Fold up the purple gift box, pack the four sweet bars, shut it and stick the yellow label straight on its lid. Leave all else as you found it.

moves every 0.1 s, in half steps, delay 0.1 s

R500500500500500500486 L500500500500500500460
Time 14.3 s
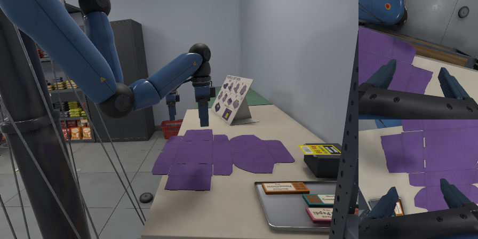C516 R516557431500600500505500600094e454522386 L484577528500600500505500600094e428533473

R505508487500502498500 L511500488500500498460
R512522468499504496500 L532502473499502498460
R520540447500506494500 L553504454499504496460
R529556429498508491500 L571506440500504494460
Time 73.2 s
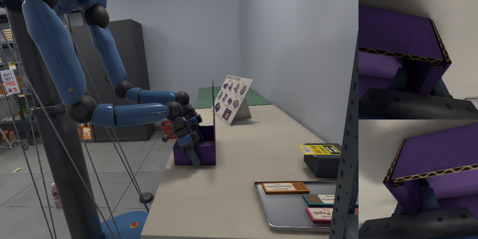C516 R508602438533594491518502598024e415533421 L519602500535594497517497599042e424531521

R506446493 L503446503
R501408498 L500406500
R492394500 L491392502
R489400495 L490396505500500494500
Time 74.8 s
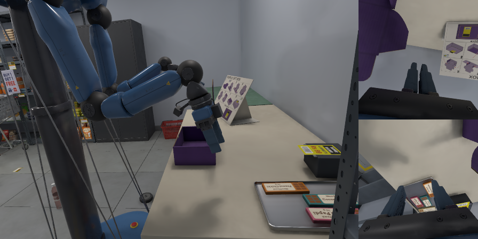C516 R524565392529595488535501594058e429530414 L529535525583554487516499599003e405533526

R574474438501512502500 L529436529495500474500
R577476437501510502500 L520454523495500480500
R577476437501510502500 L511476514
R572476440501510502500
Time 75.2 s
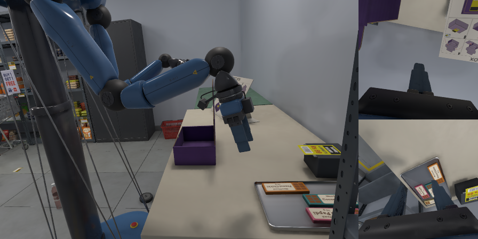C516 R541559378525596487543501590058e448521407 L534522531591538485516500599000e409533526

R560478451501510502500 L500500500501498498500
R544482463500508500500
R522490481 L498500499500500500500
hold
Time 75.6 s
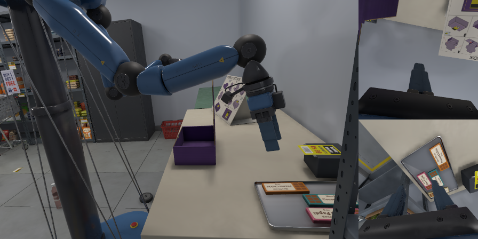C516 R553555368523596487549500587058e463510400 L534522531592537486515500599000e409533526

R499500502500500500500
hold
R500500500
hold
hold
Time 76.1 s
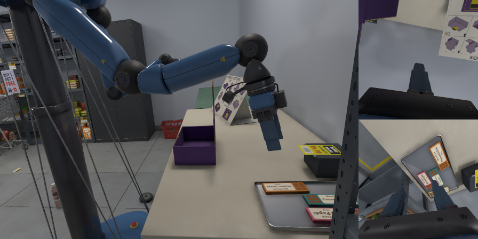C516 R553555368523596487549500587058e464509399 L534522531592537486515500599000e409533526

R498500499
R494498498 L496500499
R492496498
hold
hold
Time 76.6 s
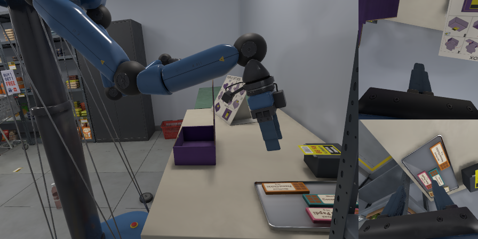C516 R552555367523596487549500587058e463510399 L534522531592537486515500599000e409533526

hold
B499499502
B497495508
L498498499 B493487519
B488478530
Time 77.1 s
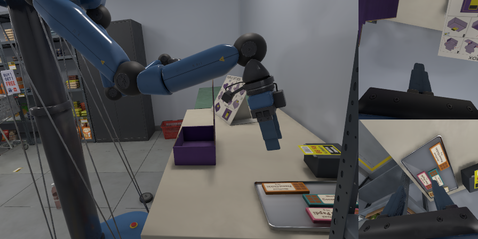C516 R553555368523596487548501588058e463510399 L533522532592538487514500599000e408533526

B484471540
B481466547
B479462553
B479460556
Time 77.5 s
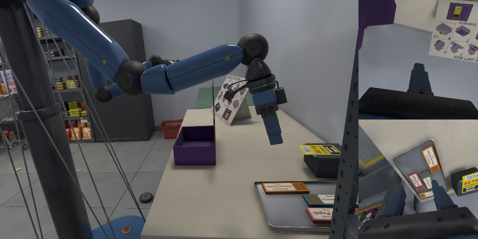C516 R557555377525596490537501593058e465510397 L518522537593538498503500600000e395533516

B479459558
B480461555
B481464550
B484470543
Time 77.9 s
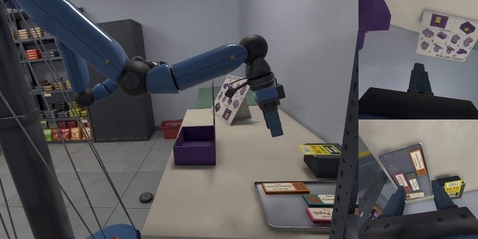C516 R562555389526596494521500598058e468510394 L496522540592537514485500599000e378533499

B487476534
B491484523
B495493512
hold
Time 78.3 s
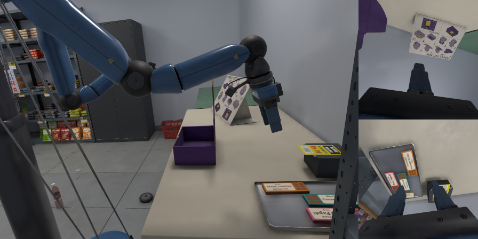C516 R564555396527596497511500599058e470510392 L483522540590537523476500597000e370533487

hold
hold
hold
hold
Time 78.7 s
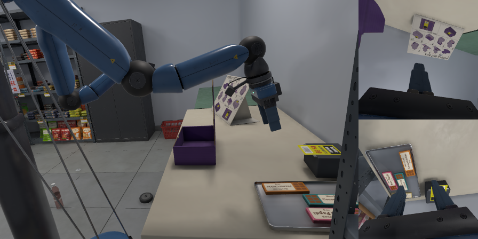C516 R564555399526596497510501600058e470510392 L482522542590538524474500597000e369533487

hold
hold
hold
hold
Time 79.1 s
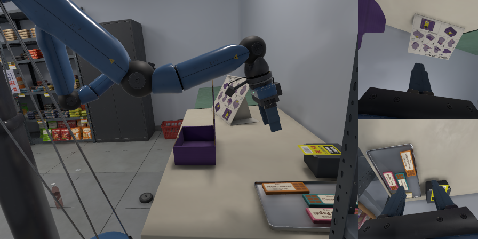C516 R564555398526596497510500600058e470510392 L482522541590537524474500597000e369533487

R500504500 L500504500
R498516499e500516500 L498516499e500516500
R498530499e500534500 L498530499e502534501
R500542500e500544500 L500542500e500544500
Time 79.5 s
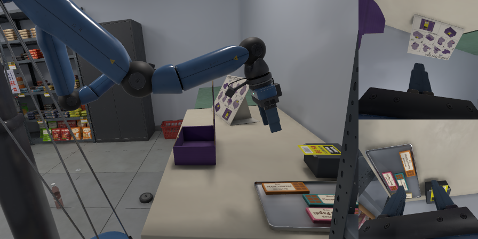C516 R564557398527596497510501600058e470511392 L482524541590537524474500597000e369534487

R502550501e500544500 L502550501e497542497
R500550500e500542500 L500550500e497540497
R500544500e500540500 L500544500e498540499
R498538499e500540500 L498538499e500540500
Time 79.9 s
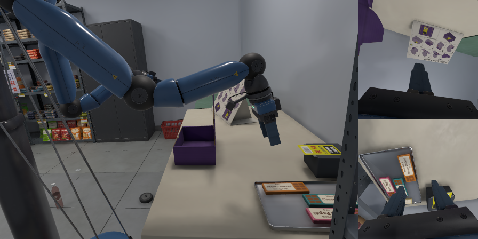C516 R564567398526596497510501600058e470520392 L482534541590537524474500597000e368544486

R498538499e500540500 L498538499e500540500
R500538500e500540500 L498538499e500540500
R500538500e500540500 L500538500e502540501
R500540500e500540500 L500540500e500540500
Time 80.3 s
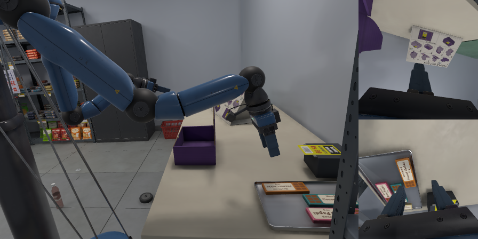C516 R564575398526596497510500600058e470529392 L482542541590537524474500597000e368553486

R500540500e500540500 L500540500e500540500
R500530500e500540500 L500530500e503540503
R500516500e502530501 L500516500e505530504
hold
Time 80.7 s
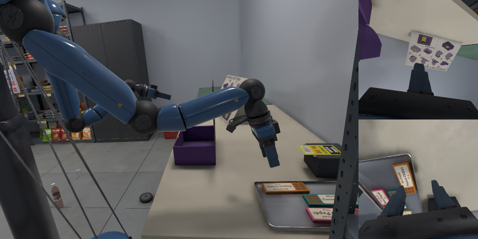C516 R564584398526596497510501600058e470538392 L482551541590538524474500597000e369561486

hold
hold
hold
hold
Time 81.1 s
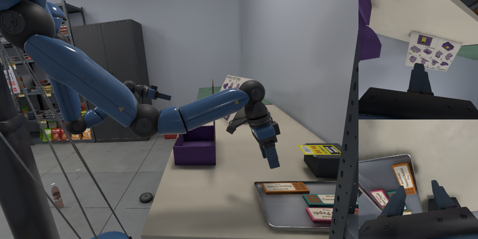C516 R564585398527596497510500600058e470539392 L482552541590537524474500597000e369563487

R508510484
R518520466500500497500
R527530449501502496500
R531538445
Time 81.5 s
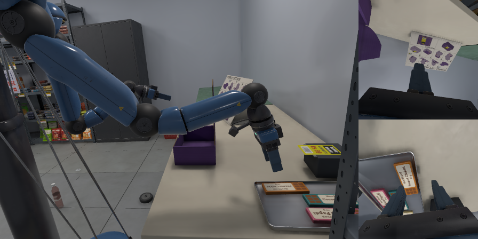C516 R565586396527596497510501600058e471539391 L482552541590537524474500597000e369563487

R522548461500500497500
R510552482
R501546496
R500534500
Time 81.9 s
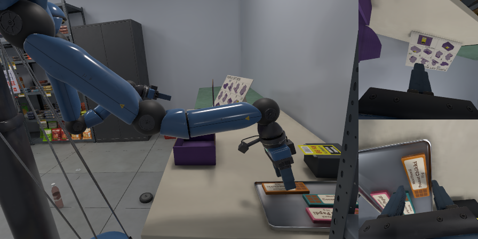C516 R571597386529596497510500599058e474536387 L482552541590538524474500597000e369563487

R499518502
R500512500500502500495
hold
R499512502499500502500
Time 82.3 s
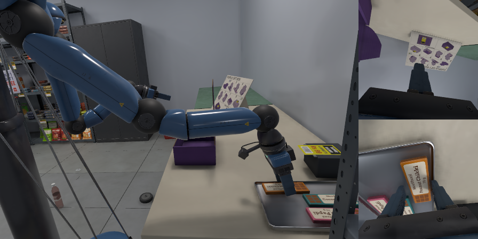C516 R571600386530595497511499599058e475535387 L481552541590537524474500597000e369563487

hold
R498510499497500500495
hold
R498512496499500502495
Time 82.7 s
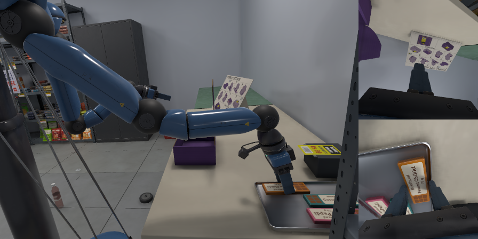C516 R571600387530595498510499599048e474535387 L482552541590537524474500597000e369563487

hold
R498512496496500502495
hold
hold
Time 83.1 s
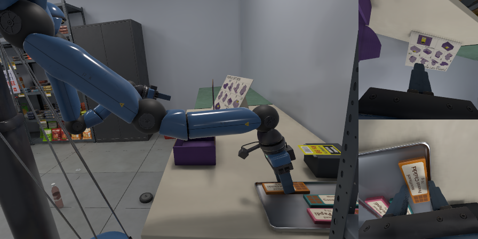C516 R571600387530595498510499599046e475535387 L482552541590537524474500597000e369563487

hold
R497486495
R493462496
R471444510500502500500
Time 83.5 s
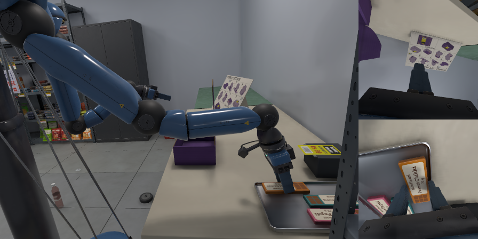C516 R571600386529596497510500599045e474536387 L482552541590537524474500597000e369563487

R438442521
R415456530
R404472534
R401482534499502502500
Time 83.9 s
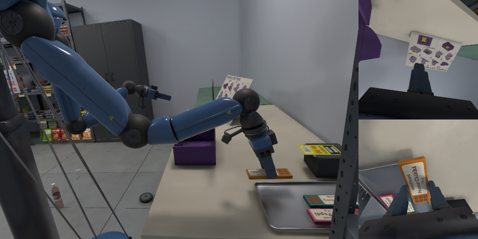C516 R557588391530595497511500599045e463545389 L482552541590537524474500597000e369563487

R401484534
R401484534502502501500
R399482533502502501500
R398482535
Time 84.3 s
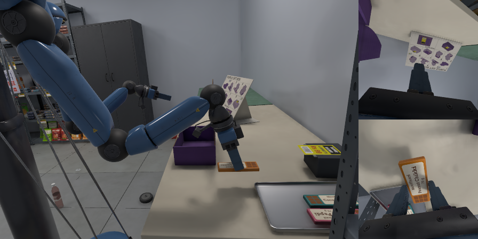C516 R535584399530595496513500599045e446555391 L482552541590538524474500597000e369563487

R400482536499502502500
R401482537
R404484540502502501500
R415486554502502501500
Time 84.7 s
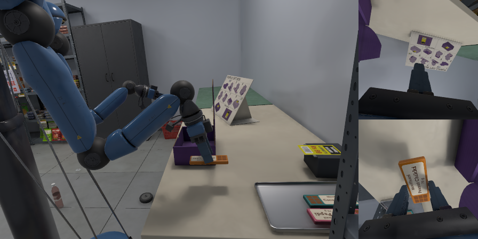C516 R516580405530595495514501599045e430561391 L482552541590537524474500597000e369563487

R431486573502502501500
R461490590
R489496600
R509498604502502501500
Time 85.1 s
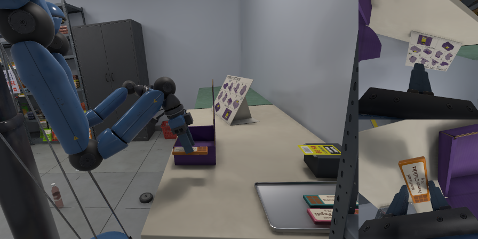C516 R502578423529595495515500599045e423562393 L482552541590537524474500597000e369563487

R518498606
R521498606500500500500
R521498606500500500500
R519498605
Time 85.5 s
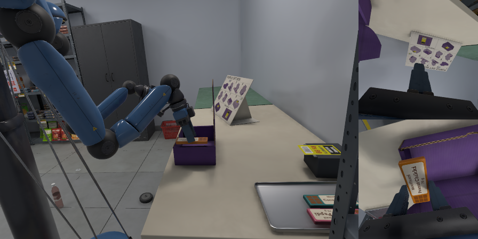C516 R505578446529596495516501599045e432559403 L482552541590538524474500597000e369563487

R519498605
R521500606503502500500
R520506600
R520534576
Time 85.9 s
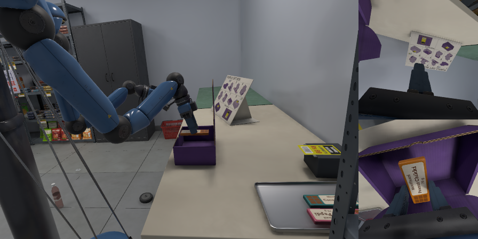C516 R510578469528596495518500598045e440552417 L482552541590538524474500597000e369563487

R514566548
R510586522
R508588506
R504568498
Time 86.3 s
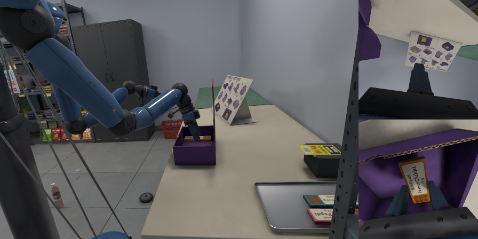C516 R513590478528596495518500598045e443548423 L482552541590538524474500597000e369563487

R500542497500500500514
R498520499500500500513
hold
hold
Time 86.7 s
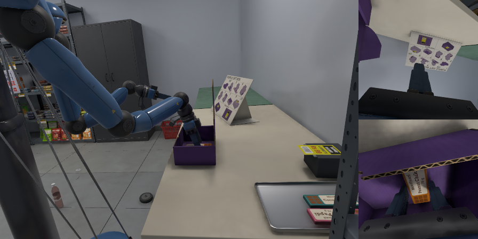C516 R513601478529596495518500598046e442549422 L482552541590537524474500597000e369563487

hold
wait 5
R500498500
hold
hold
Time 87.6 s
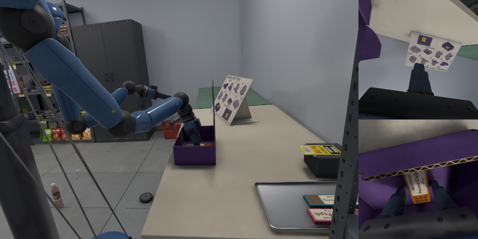C516 R513601478529596495518500598058e442549422 L482552541590537524474500597000e369563487

hold
R498474499
R496448499
R494422501
R493410496500500500476
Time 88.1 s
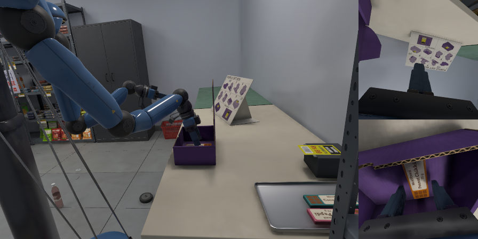C516 R513597478529596495518500598058e442549422 L482552541590537524474500597000e369563487

R489422467
R484448435498500499500
R482476412
R481492401498500499500
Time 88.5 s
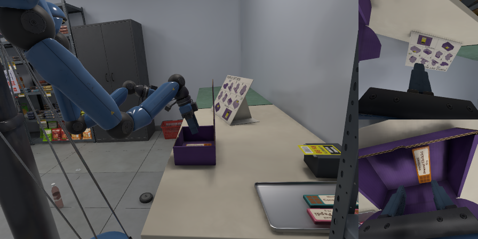C516 R510579471529595496517499599050e441550420 L482552541590537524474500597000e369563487

R481500395
R482500397498500499500
R481500398498498499500
R481500398
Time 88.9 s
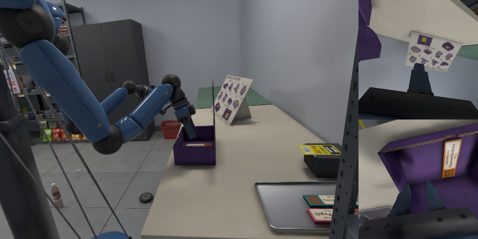C516 R506578449530595496517499599034e433557406 L482552541590537524474500597000e369563487

R481502395498500499500
R483502395497500497500
R495504397498500496500
R512508401498500496500
